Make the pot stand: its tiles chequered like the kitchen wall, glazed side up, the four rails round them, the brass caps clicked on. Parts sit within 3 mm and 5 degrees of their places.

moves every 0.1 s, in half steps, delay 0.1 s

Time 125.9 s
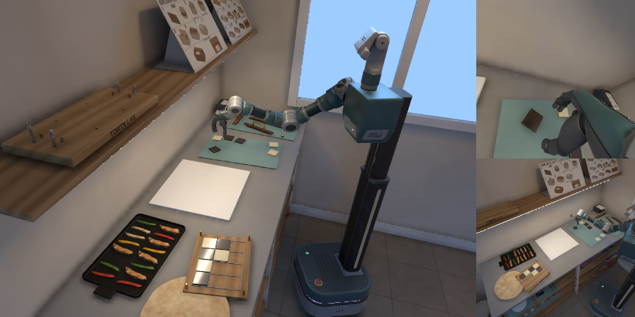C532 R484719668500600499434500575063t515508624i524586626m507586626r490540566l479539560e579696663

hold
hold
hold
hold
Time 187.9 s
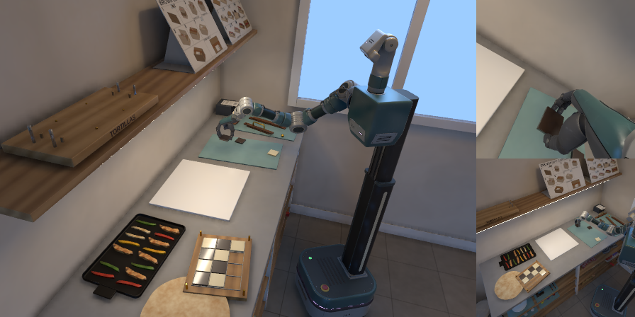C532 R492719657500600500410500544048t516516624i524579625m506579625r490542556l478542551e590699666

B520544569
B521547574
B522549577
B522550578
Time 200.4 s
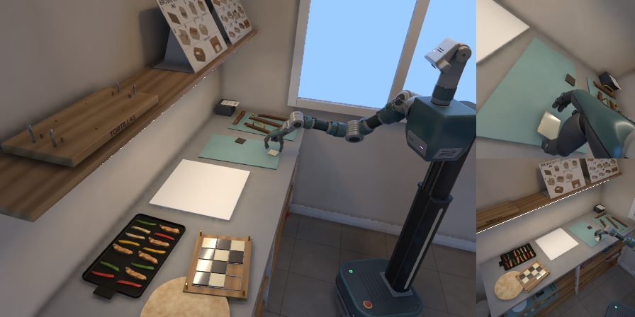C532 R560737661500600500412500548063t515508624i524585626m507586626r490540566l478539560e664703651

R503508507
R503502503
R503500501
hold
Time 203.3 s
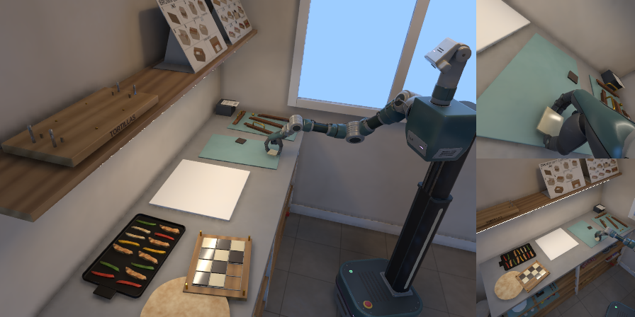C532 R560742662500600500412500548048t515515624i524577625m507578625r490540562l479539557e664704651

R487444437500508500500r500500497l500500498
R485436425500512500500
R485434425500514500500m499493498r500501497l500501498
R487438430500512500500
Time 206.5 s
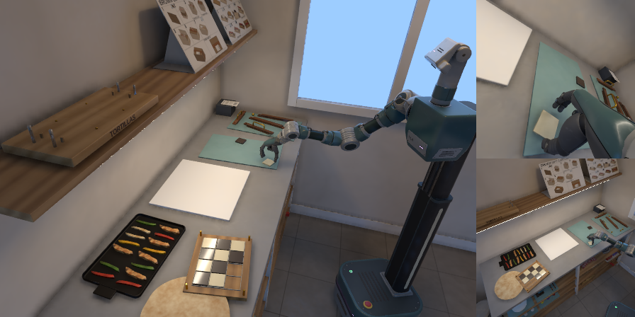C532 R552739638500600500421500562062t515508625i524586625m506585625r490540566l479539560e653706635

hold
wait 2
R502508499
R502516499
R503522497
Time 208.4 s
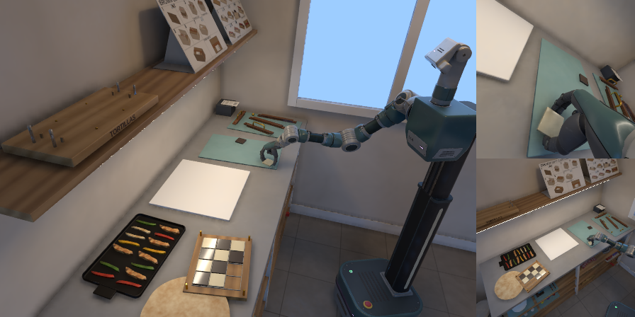C532 R552744638500600500421500562051t515513625i524578625m506578625r490540566l479539560e654707634

Rt500504500i500499500m500499500
Rt500510499i500497499m500498499r500500498l500501498
R503500497t500515498i499493499m500496499r500500497l501500497
Rm500495499r500500497l501501497
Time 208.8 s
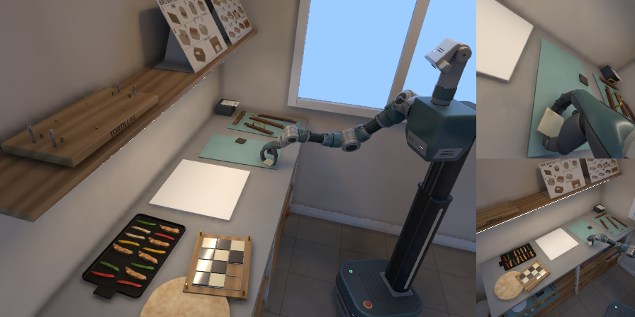C532 R552744639500600500421500562050t515512625i524577625m506577625r490540566l478539560e654707634

Rt501514498i499493499m500493498r500500497l501501497
Ri500492499r500500497
Rr500500497l500500498
hold
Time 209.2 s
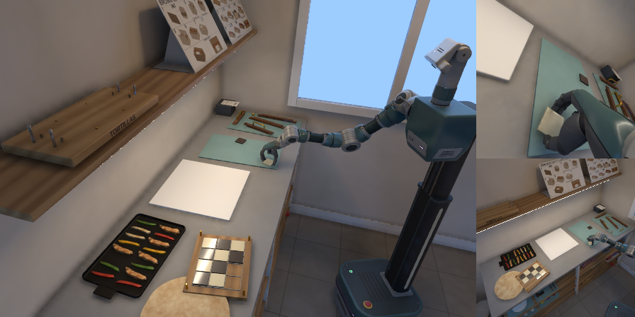C532 R552744638500600500421500562047t515514624i524577625m506577625r490540561l479540555e654707634

Rm500493499r500501497l500500498
hold
hold
R501494497r499501498l500501498
R502486493
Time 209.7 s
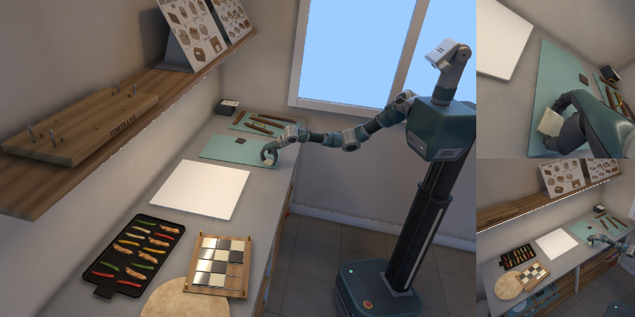C532 R552744638500600500421500562047t515514624i524576625m507577625r490541558l479540553e654707634

R499472485
R498460477500502500500r500502499l500501499
R497448469500504500500
R496438461500504500500
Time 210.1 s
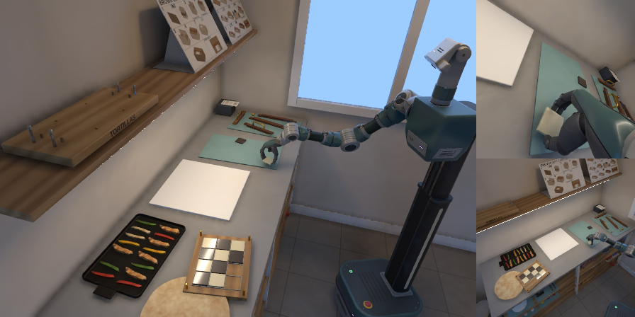C532 R552740636500600500422500562047t515514624i524576625m507577625r490542556l478541551e652706633

R495432457500504500500
R495432459500506500500
R497442463
R498454471502502499500e476482492
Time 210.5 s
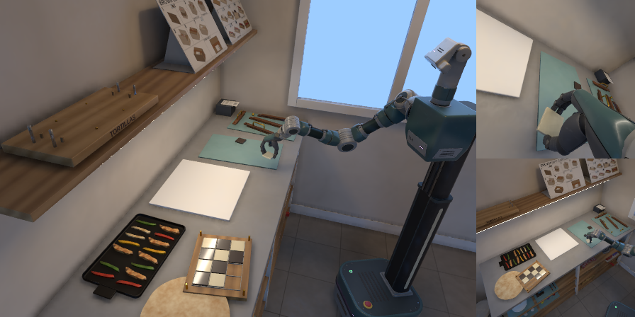C532 R550726628500600500424500565047t515514624i524576625m507577625r490543555l478542550e647704629

R501466478
R501478487
R501488491
hold
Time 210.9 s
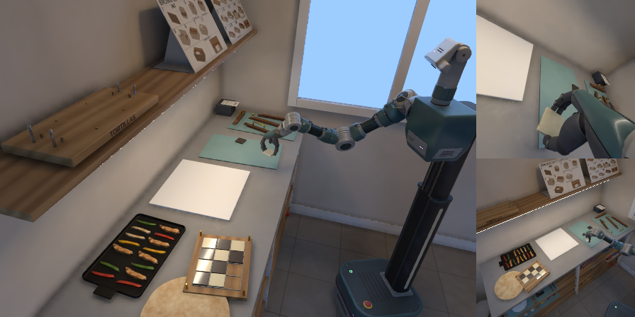C532 R550719623500600500425500566047t515514624i524576625m507577625r490543555l478542550e643701627

Rt502514498
hold
hold
B502500503
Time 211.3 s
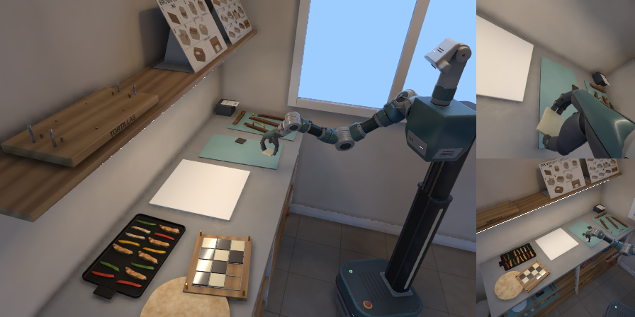C532 R549718623500600500425500566047t516514624i524576625m507577625r490543555l478542550e643701627

B507501511
B516502524
B524503538
B532504549
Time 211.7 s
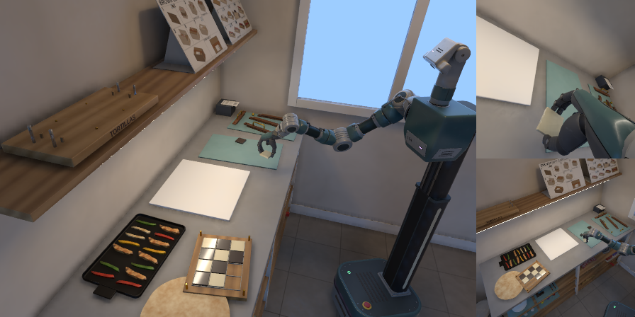C532 R543718614500600500422500562047t516514624i524576625m507577625r490543555l478542550e638701624

B538506559
B543507566
B546508572
B548508576
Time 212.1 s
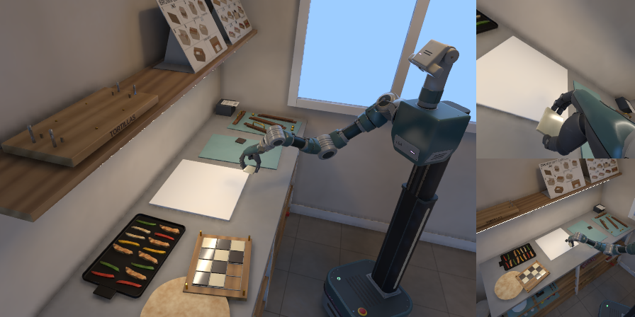C532 R521719576500600500412500547047t516514624i524576625m507577625r490543555l478542550e614701604

B549508577
B548508576
B547508573
B544507569
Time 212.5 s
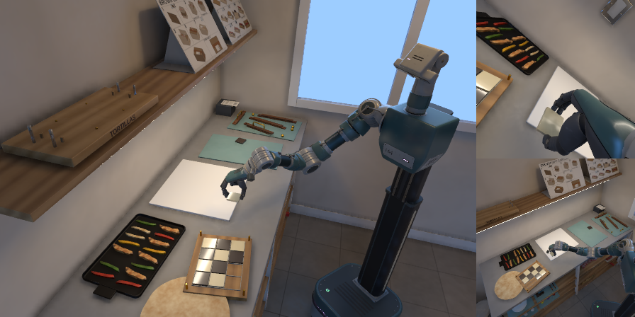C532 R504719523500600500403500526047t516514624i524576625m507577625r490543555l478542550e588701573

B539506562
B533505552
B526504541
B519503529
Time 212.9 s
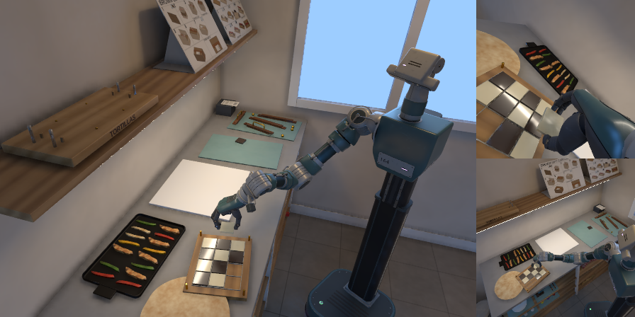C532 R499719485500600501401500510047t516514624i524576625m507577625r490543555l478542550e573701543

B510501517
hold
R503498503498500501500
hold
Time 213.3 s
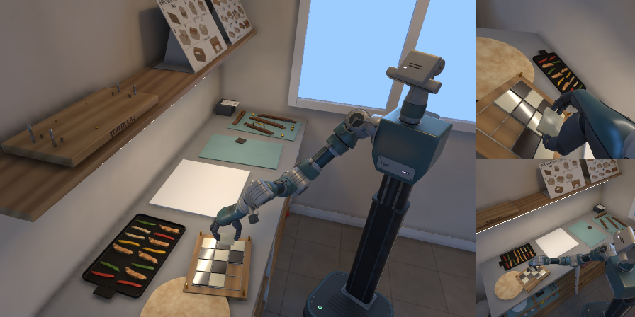C532 R499719470500600501400500504047t516514624i524576625m507577625r490543555l478542550e569701533

hold
hold
hold
hold
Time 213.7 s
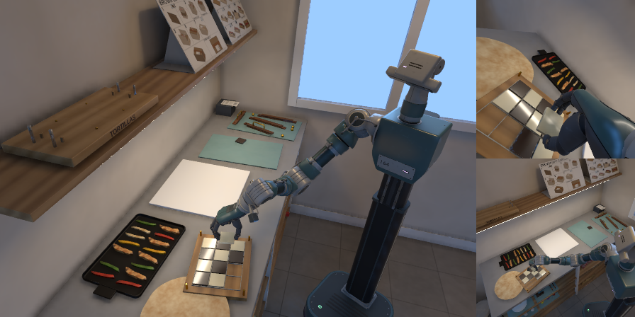C532 R499719471500600500400500505047t516514624i524576625m507577625r490543555l478542550e569701533

hold
hold
hold
R506504493
R510512486
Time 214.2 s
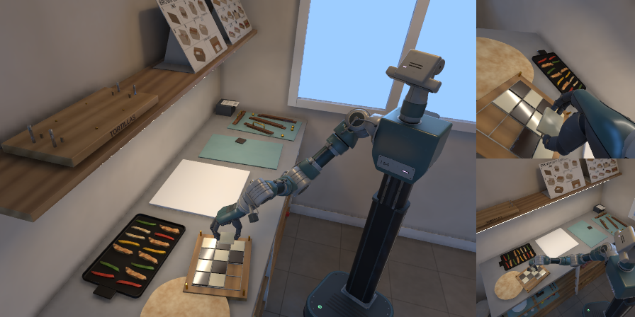C532 R499719471500600500400500504047t516514624i524576625m507577625r490543555l478542550e569701533

R516522475498502505500t500514498m499493498
R520530467495502510500
R523538464493504515500
R525540463492506518500
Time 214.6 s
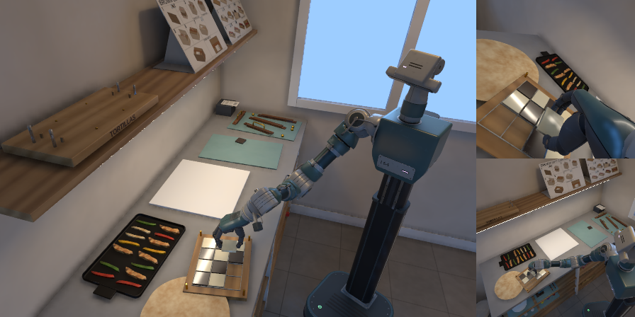C532 R502724465495600498400495506047t516514624i524576625m506576625r490543555l478542550e572703531

R524534466492506518500
R520530469493504515500
R514524475495504510500
R512520481498502507500
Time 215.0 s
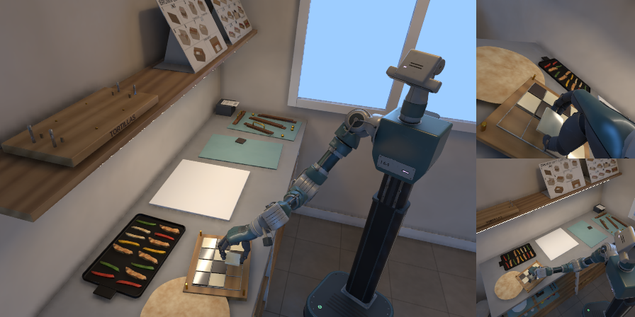C532 R506732458483598493402484510047t516514624i524576625m506576625r490543555l478542550e578708530

R510512486
R509510490
R506504493
R504502494
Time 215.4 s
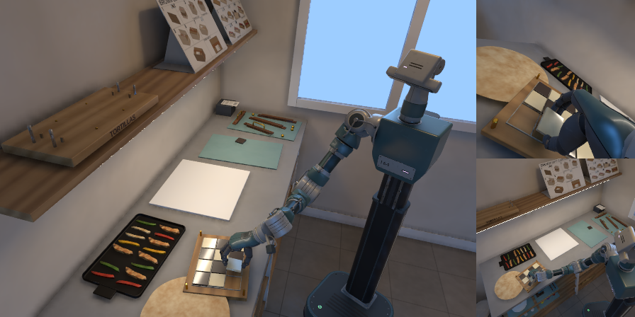C532 R507735455481598492402482510047t516514624i524576625m506576625r490543555l478542550e581709528

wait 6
R503498501
hold
hold
hold
hold
hold
R501508502
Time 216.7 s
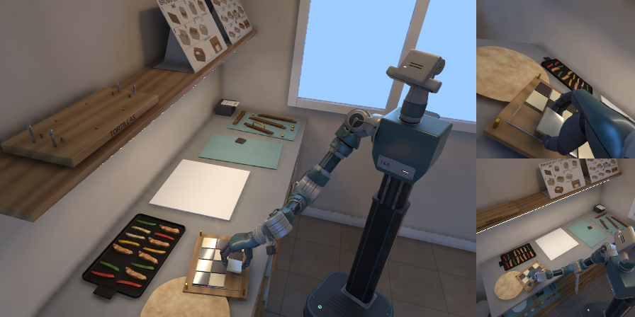C532 R507735455481598492402482510047t516514624i524576625m506576625r490543555l478542550e581709528

R501518502t499514498
R501518502
R502510499
R507504502
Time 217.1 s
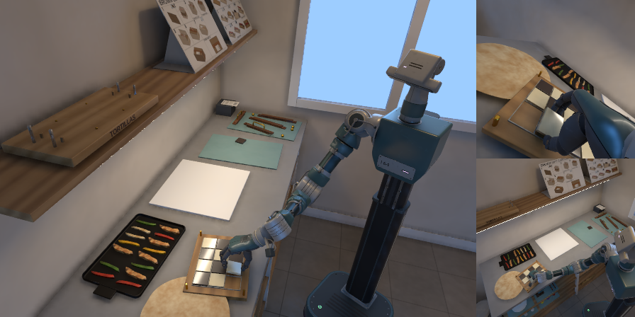C532 R506739455481598492402482511047t515514624i524576625m506576625r490543555l478542550e581709528

R510500505
R511498507
R509498507
hold
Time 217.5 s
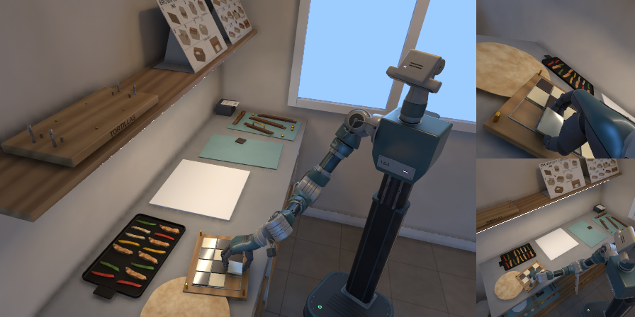C532 R508739455481598492402482510047t515514624i524576625m506576625r490543555l478542550e582710529

hold
hold
Rt500507500i499496500m500496500
R503500501t500499500i500499500m500499500
Ri500501500m500501500
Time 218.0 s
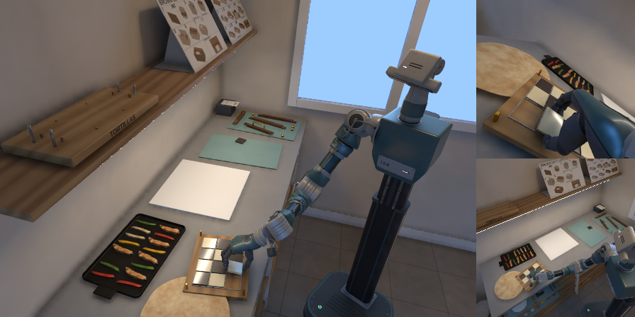C532 R508739456481598492402482510047t515515624i524577625m506577625r490543555l478542550e582710529

Rt499498500i500501500m500501500
Rt499498500i500502500m500502500
Rt500497500i500502500m500503500
Rt500495500i500506500m500506500r500498504l500499503
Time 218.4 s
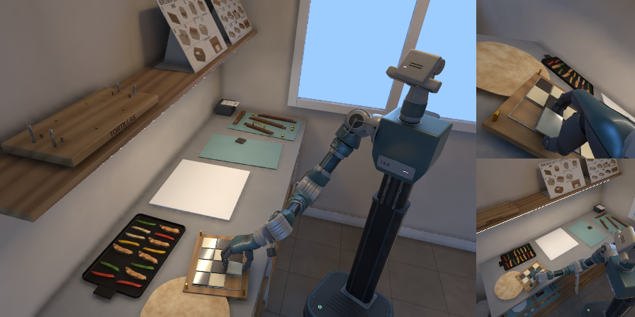C532 R508739456481598492402482510052t515512624i524579625m506579625r490543555l478542550e582710529

Rt500497500
Rr500498507l501498506
R503494501r500500504l501499503
R497488503m500501500r500500504l501498503
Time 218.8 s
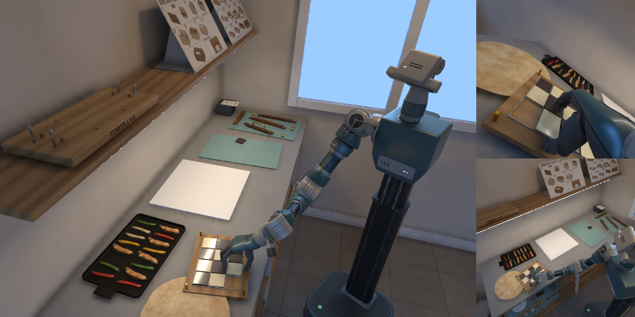C532 R508739456481598492402482510061t515508624i524584625m506584625r490541559l478541553e582710529

R489478504499498498500l501499503
R481468505502494495500r500500502
R476460509505488492500r500500502
R472456510506482487500l500500501e456468503
